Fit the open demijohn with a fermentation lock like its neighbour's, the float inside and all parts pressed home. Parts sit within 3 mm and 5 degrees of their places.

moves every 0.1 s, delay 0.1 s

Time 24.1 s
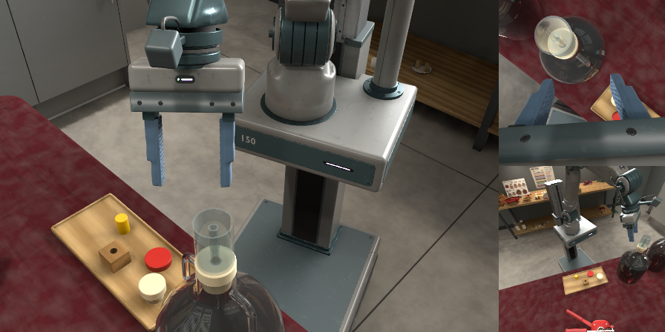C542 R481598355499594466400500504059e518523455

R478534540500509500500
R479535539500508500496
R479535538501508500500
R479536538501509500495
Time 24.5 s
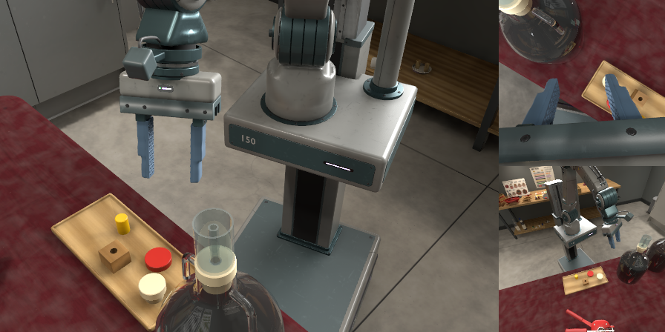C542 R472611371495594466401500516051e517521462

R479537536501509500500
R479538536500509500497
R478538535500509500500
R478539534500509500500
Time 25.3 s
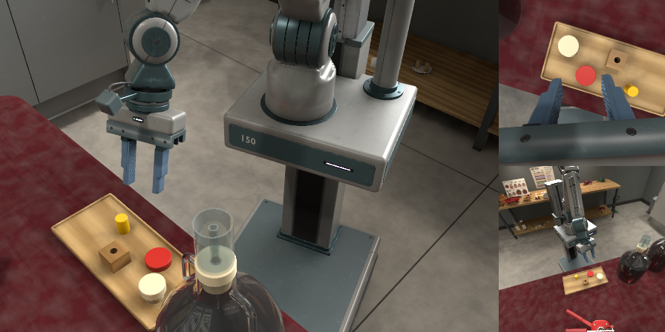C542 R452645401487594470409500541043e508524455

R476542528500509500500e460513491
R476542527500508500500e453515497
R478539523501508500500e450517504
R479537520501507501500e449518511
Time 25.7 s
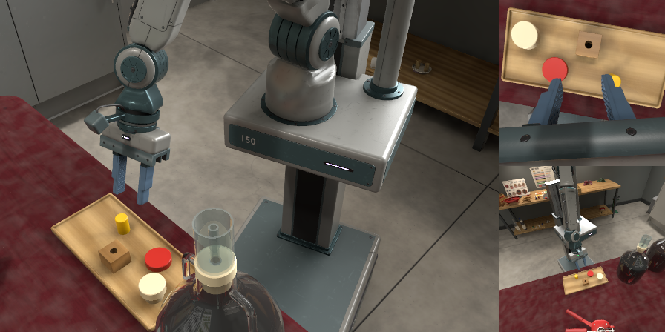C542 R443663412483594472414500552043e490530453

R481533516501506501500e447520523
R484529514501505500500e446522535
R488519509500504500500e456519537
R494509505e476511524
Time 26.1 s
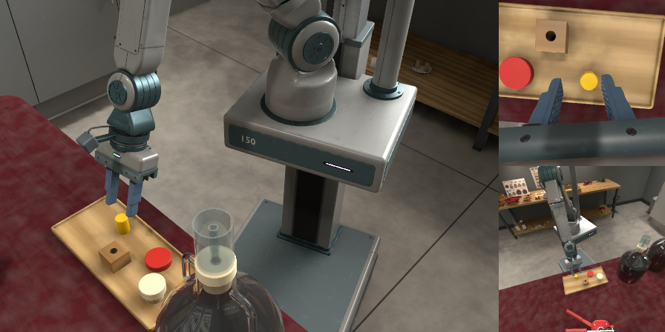C542 R436674416481595474418500558043e469538464

Re493503509
Re500500501
Re501499500
Re500500500
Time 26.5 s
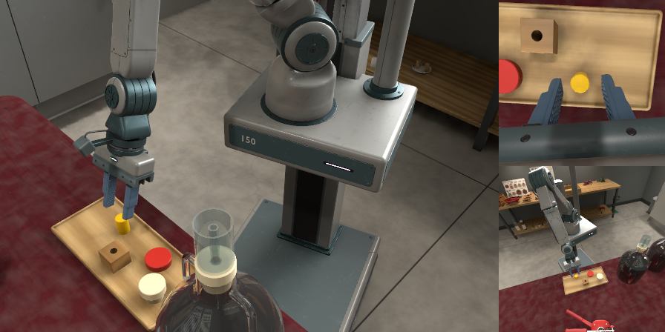C542 R435675417481595474419500559043e467539466

Re500500500
Re500500500
R501504500
R502512499
R501517499
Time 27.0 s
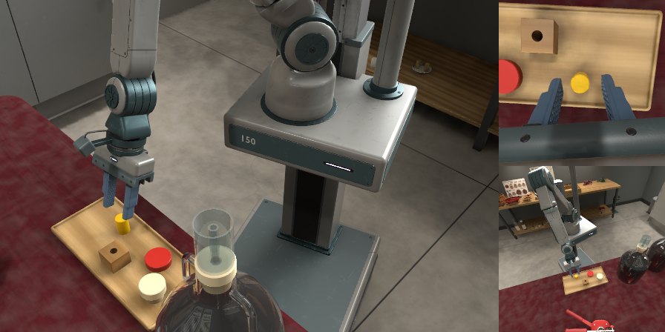C542 R436677417481595474419500559043e463542468

R500513498
R500506499
hold
R500501500
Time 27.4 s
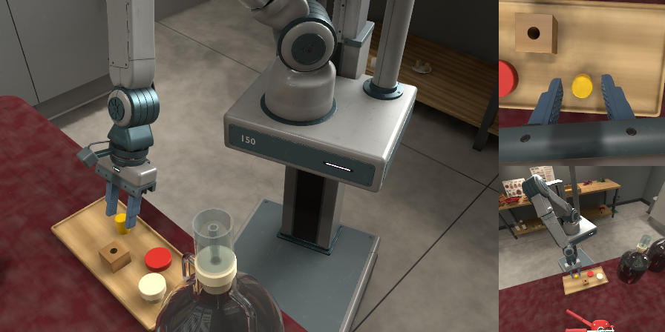C542 R436680416481594473419500559043e458546471

R500501500500500500479
R500500500
hold
R500500500500500500497
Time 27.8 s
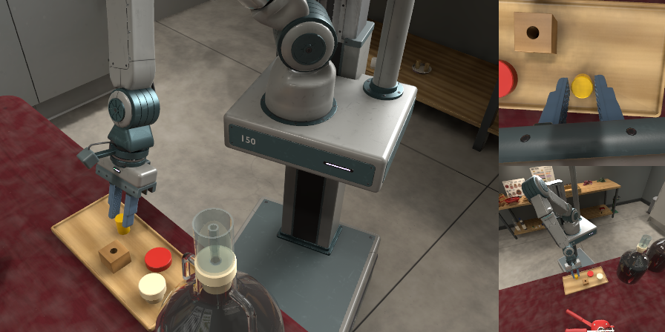C542 R436680416481594473419500559023e458546471

hold
R500500500
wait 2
R501488500
R501477500
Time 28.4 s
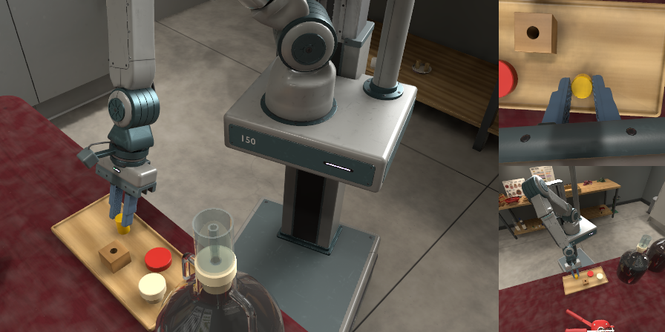C542 R436678416481594473419500559023e460544470

R505473493500498500500e539473476
R507477487499497500500
R509481484499496500500e510491507
R510482486500496500500
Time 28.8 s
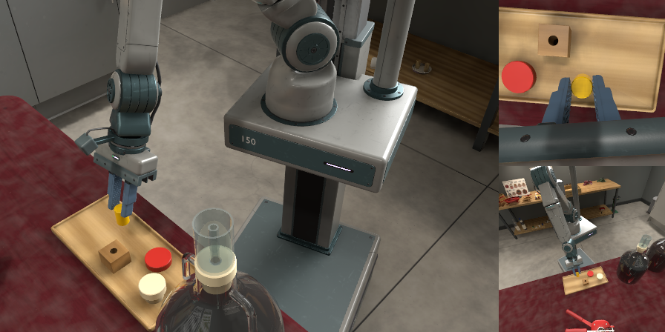C542 R438669412481594472417500556023e471536467

R513477481501495500500
R516467475501493500500
R519458471500492500500
R521455469500491500500
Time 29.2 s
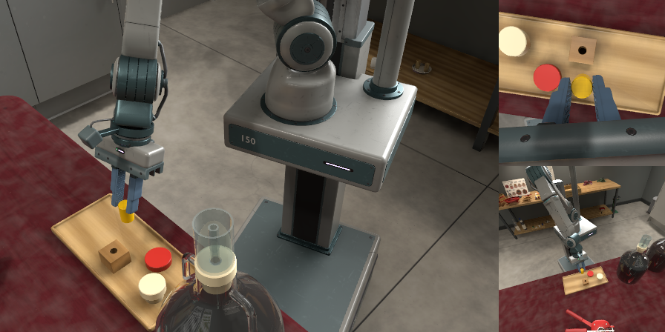C542 R446654402484594471412500547023e473534475

R520454469500491500500
R519454470500491499500
R519454471500491499500
R519454470500491500500
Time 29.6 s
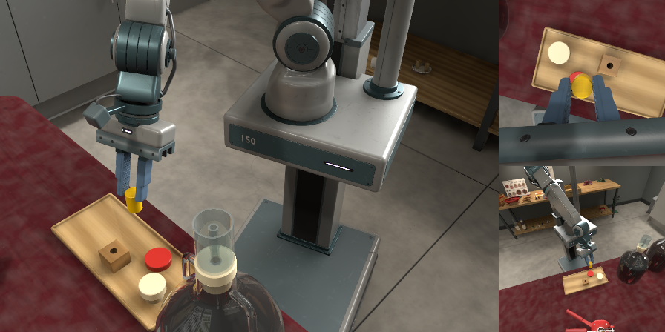C542 R454634390488594469406500535023e476531480

R519453469500491500500
R519453469500491500500
R519453470500492500500
R520454469500492500500
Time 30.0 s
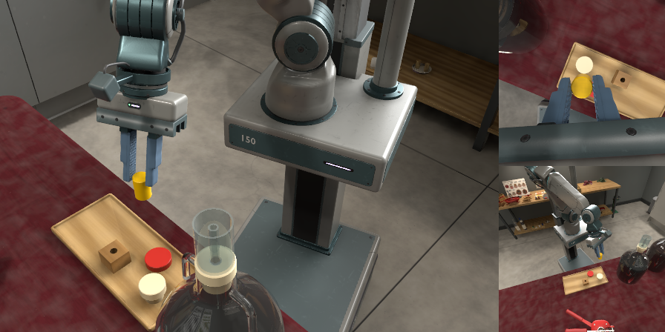C542 R461617379491594468403500525023e478530479

R521454468500491500500
R521455467500491500500e491507483
R521457466500491499500e489509479
R522458465500491499500e490510473
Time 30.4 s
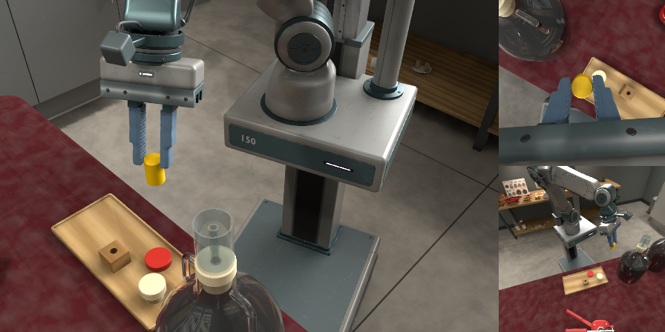C542 R470599366496594467401500513023e476532472

R524461463500491500500e495508467
R526464460499492501500e499508462
R527472457499492500500e501510456
R529483454500491500500
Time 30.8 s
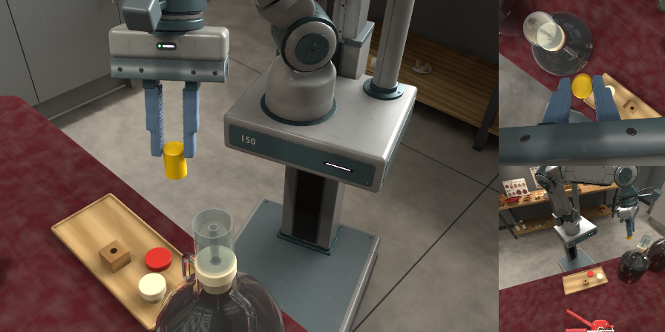C542 R480584350500594467400500501023e475536457

R527495457500492500500
R522505466499494500500
R513507480499496500500
R505504492
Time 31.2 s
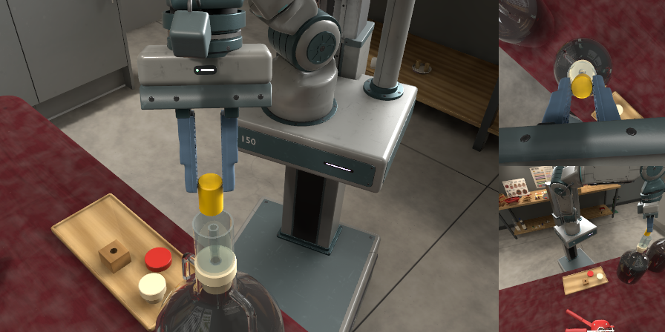C542 R490585336503595467400500492023e477542442

hold
hold
hold
hold
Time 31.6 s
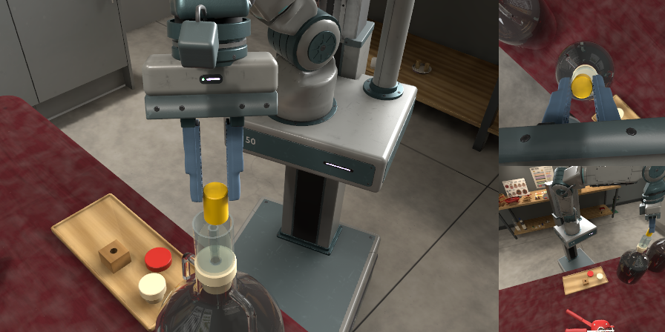C542 R490585336503594467400500491023e477542442

R498505500
R497510501
R497517501
R499520500
R500518500
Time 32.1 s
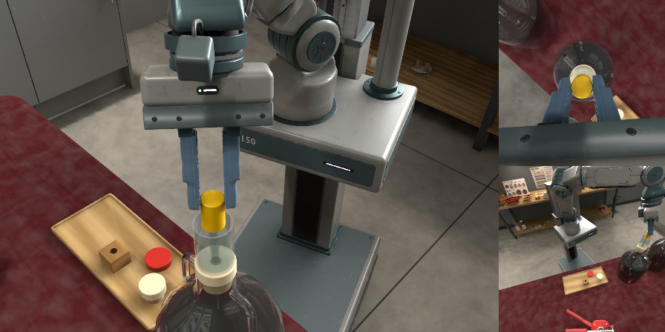C542 R489590336503594467400500491023e475543442

R500513500
R500507500
hold
hold
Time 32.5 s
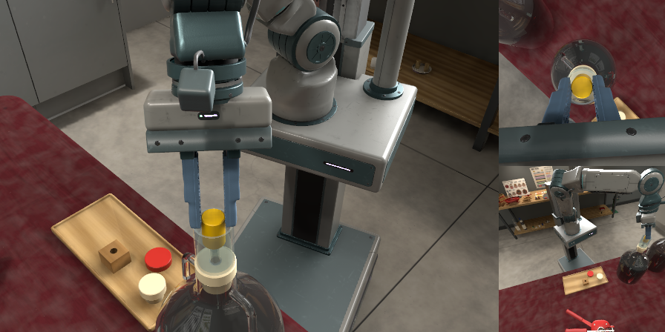C542 R489594336503594467400500491023e474543442

R500502500500500500503
hold
R501502500500500500540
hold
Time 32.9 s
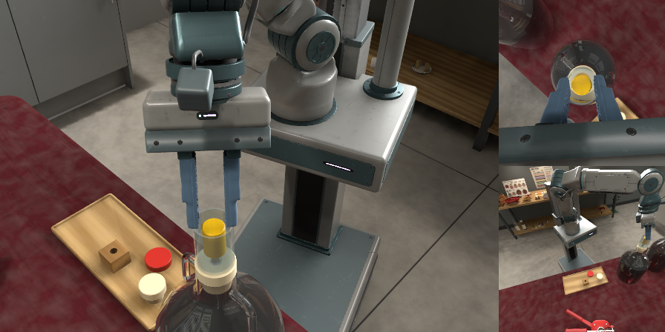C542 R489594336503594467400500492040e474543443

hold
hold
hold
hold
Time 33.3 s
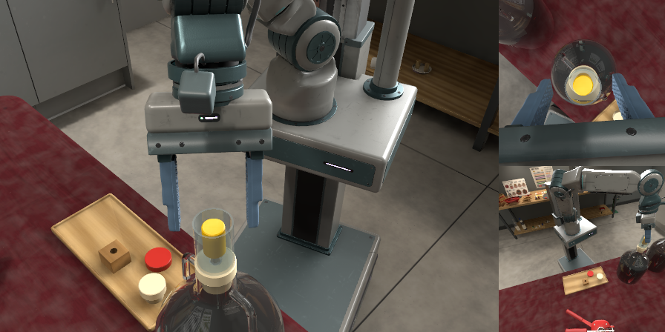C542 R489595336503594467400500491066e474543442

R497498515501502500500
R494497532501504500500
R490500547501505500500
R488507553501506500500
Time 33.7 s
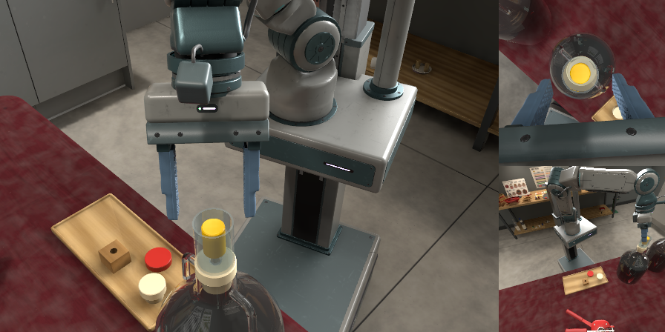C542 R488594344502594467400500495066e474538453

R485518554501506500500
R484525552501506500500
R482533547502506500500
R482538542502506499500
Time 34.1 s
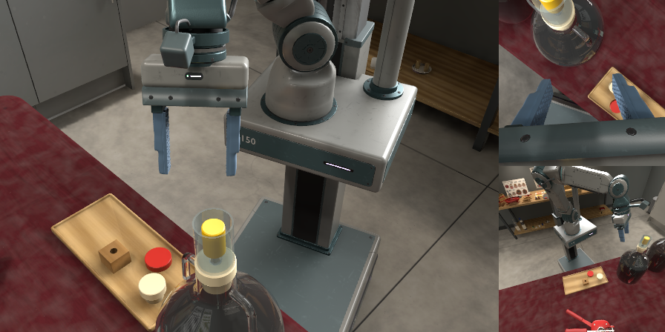C542 R480603368498595468400500504066e476532473

R482542538501506499500
R482545535501507500500
R483548531501507500500
R483550527501506500500
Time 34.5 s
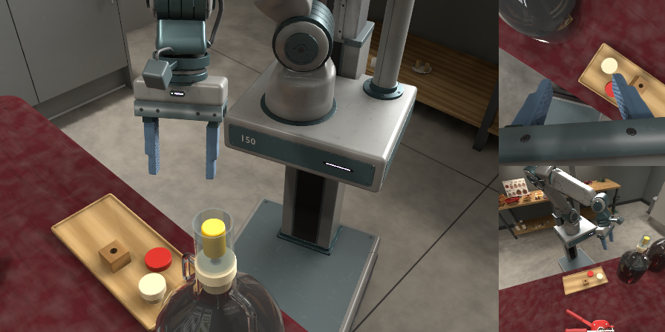C542 R473621382496595469401500514066e475532481

R483551525501506500500
R483552522501506500500
R484552519501507500500
R484553517500507500500
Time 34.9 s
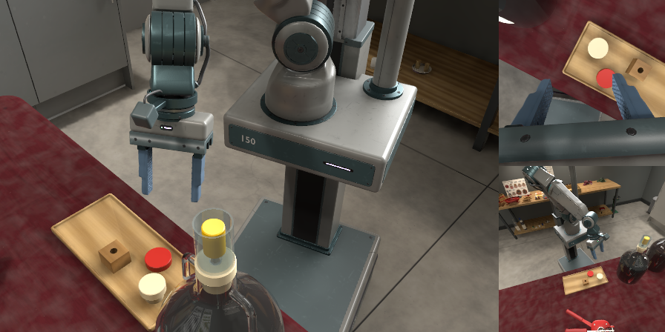C542 R467640390494595471402500521066e472534478

R484553515500506500500
R484554513501506500500
R484554512501506500500
R485553510500507500500e489516460
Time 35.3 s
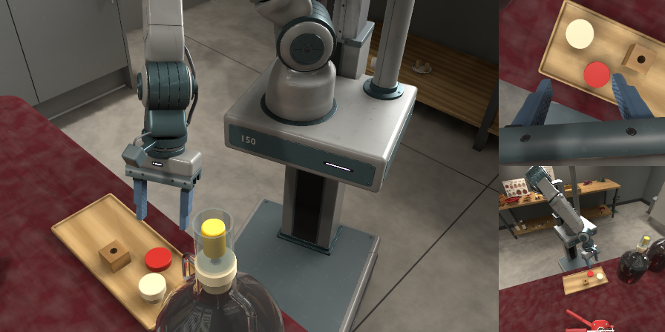C542 R460663395492596473404500530066e467539466

R488543508500506500500e490517466
R491532505
R495517503500502501500
hold
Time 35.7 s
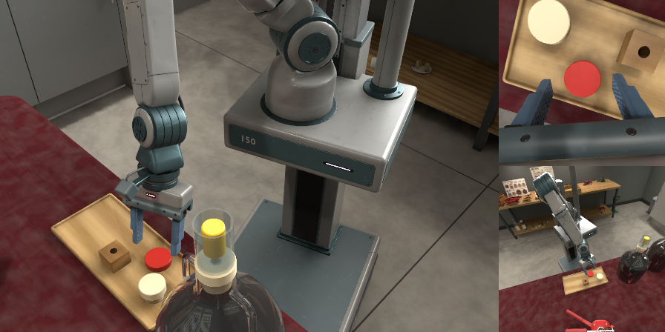C542 R456680398491596474406501535066e462546456

hold
hold
hold
hold
R500510498
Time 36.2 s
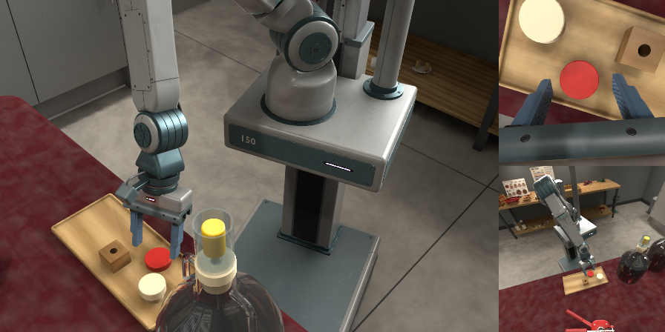C542 R456680398490596474407500536066e462546456

R501520496
R501519497
R501509499
R500502500
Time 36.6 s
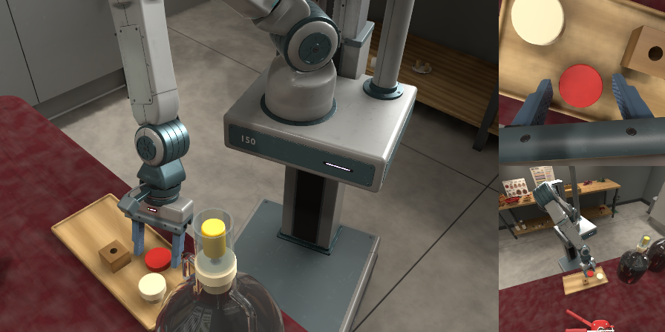C542 R456687397490596474407500536066e456552455

R500501500
hold
R500500500500500500477
hold
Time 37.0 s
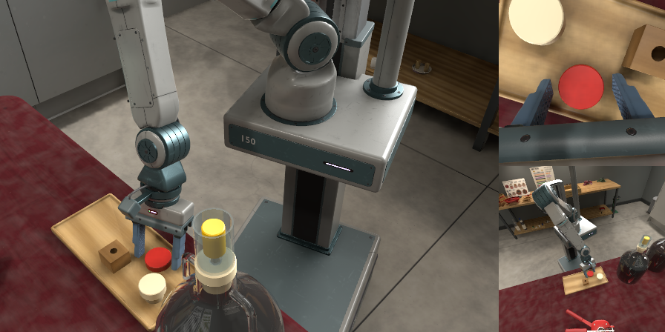C542 R456687397490596474407500536065e456552455

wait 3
R500500500500500500492
hold
hold
R500488500
R501474499e528473498
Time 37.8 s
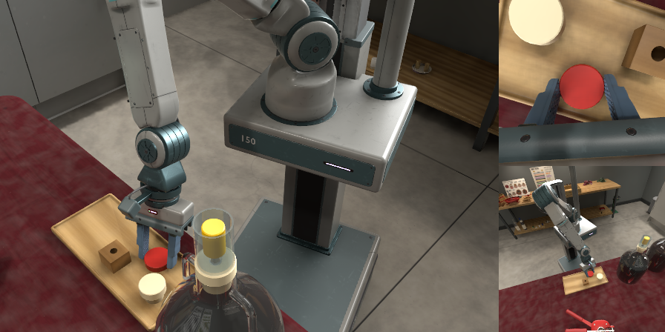C542 R456686397490596474407500536048e458551455

R505458494499497500500e531468511
R508450488499495500500e522473527
R509446485498493500500e513480537
R511445483498493500500e509485538
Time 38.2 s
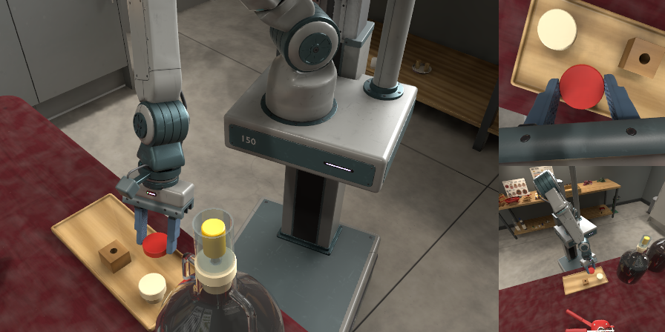C542 R458666393491595471405500531048e467539464

R511445482498493500500e508489534
R511446481498493500500e507491529
R512446480497493500500e507493524
R512446478497493500500
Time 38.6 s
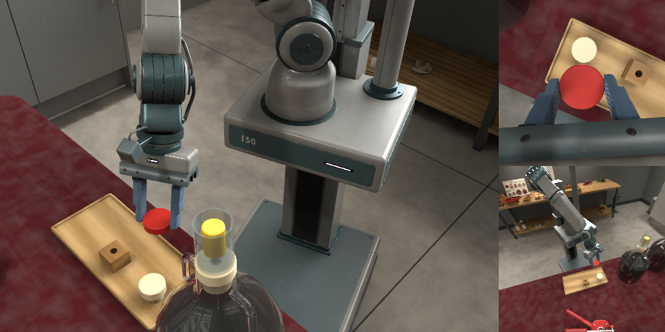C542 R462646387493594468403500523048e471535476

R513447477498493500500
R514448476498493500500
R514448474497494500500
R515449473497494500500
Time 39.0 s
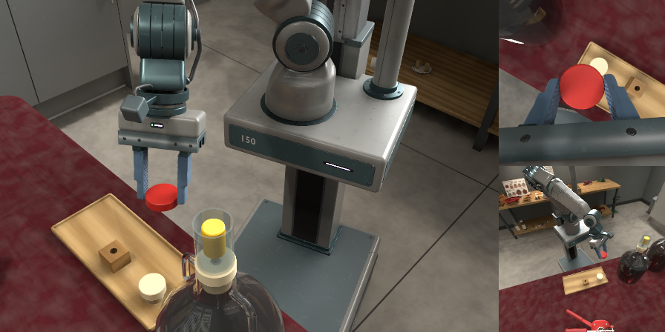C542 R468624378496593464401501513048e473534480

R516450471497493500500
R518452469497493501500
R519454466497493501500
R521458463497494501500
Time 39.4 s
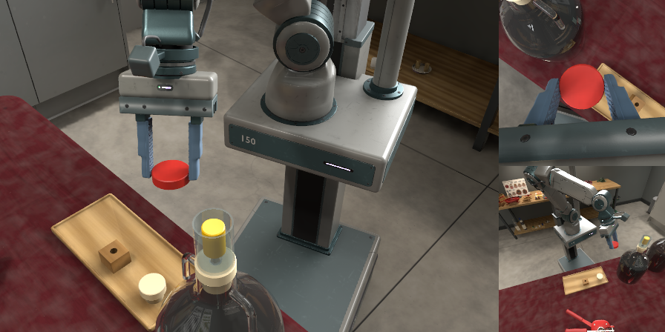C542 R476601365499591459400500503048e473533475

R524466458497493500500
R525474455497494500500
R522487461498495500500
R517497471498496501500
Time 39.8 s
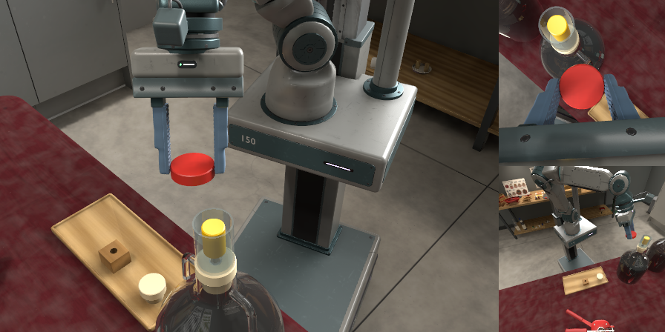C542 R486590348503590457400500494048e474536460

R509502485
R503501494
hold
hold
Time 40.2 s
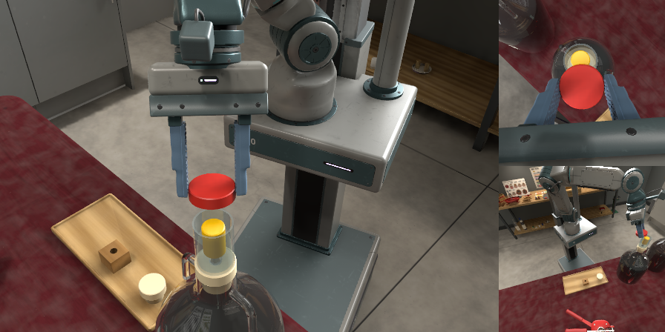C542 R489591344503590456400499492048e474537457

hold
hold
R500503492
R500506485
R501507482
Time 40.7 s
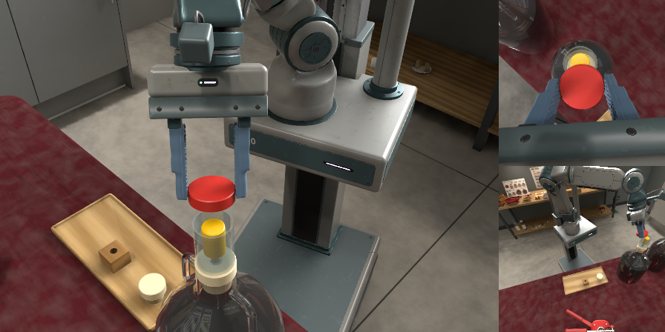C542 R489592341503590456400500492048e474538454

R501504486499500500500
R501501491
R500501494500500500500
R500502496505500500500
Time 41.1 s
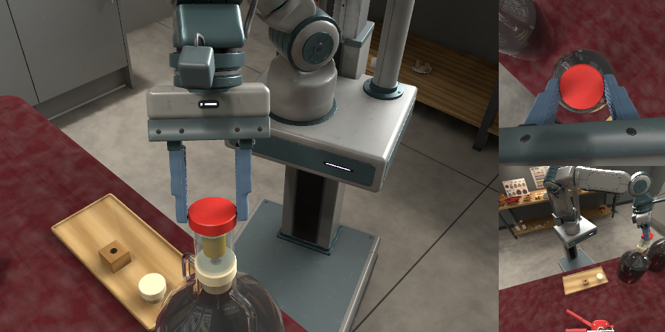C542 R489594336503590456400500492048e473540449

R500503498509500500500
R500503498510500501500
R499504499509500501500
R499505499506500501500
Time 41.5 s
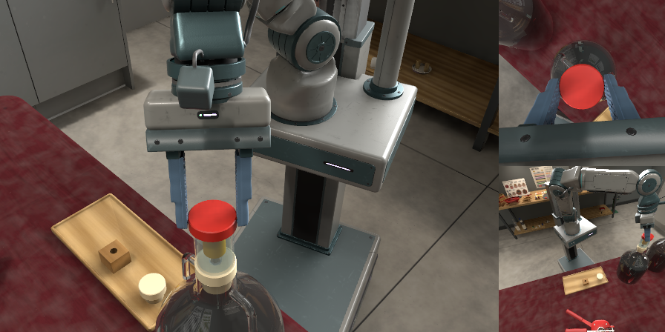C542 R489595336502595468400500492048e475543442

R499506500504500500500
R499504500
hold
hold
